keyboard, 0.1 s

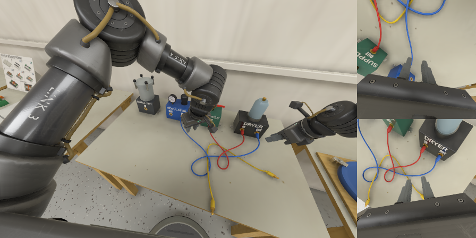R 391 402 302, -19 90 39, 89 -1 45, 26. L 61 426 375, -10 97 23, -92 0 -38, 26. Base. Camera 1431, 0 70 72, 100 0 0

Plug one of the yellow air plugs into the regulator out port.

R> d2 s1 L> d14 f9 s5 i1 e8
